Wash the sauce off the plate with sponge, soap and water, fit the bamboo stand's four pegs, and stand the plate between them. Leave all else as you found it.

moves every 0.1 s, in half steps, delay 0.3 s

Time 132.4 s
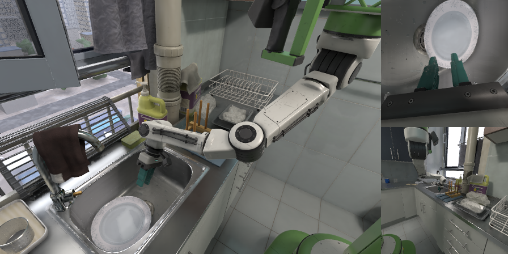C535 R460658375471587459449450430027e545583356

R499518502499498502500
R498538504
R497558505497500501500
R495568502496500503500
R496578505496500503500
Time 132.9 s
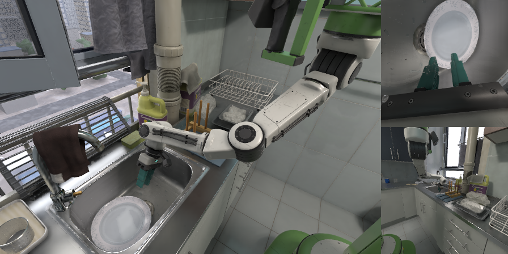C535 R460660375471586459450450430027e545584357

R494578504496500503500
R493572501498500504500
R493560497498500504500
R493544492
R492530489
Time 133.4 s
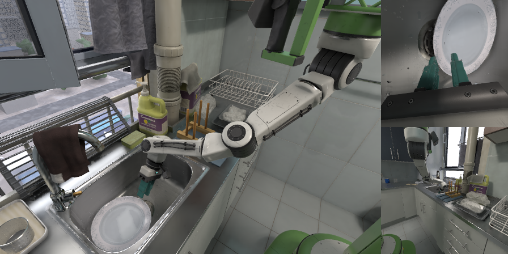C535 R458680376469585456451447431027e544591368

R491520487499500502500
R493512488497500501500
R492496489494500504500
R492478489489500508500
R491464487483500512500
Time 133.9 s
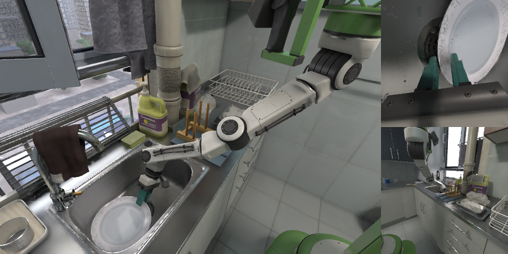C535 R456689374468584455452445432027e541593379

R488454483481500513500e499488473
R488452479481500513500e497486474
R488452474483498512500e498486477
R487456472484498510500e499486484
R485458475486500511500e496486485
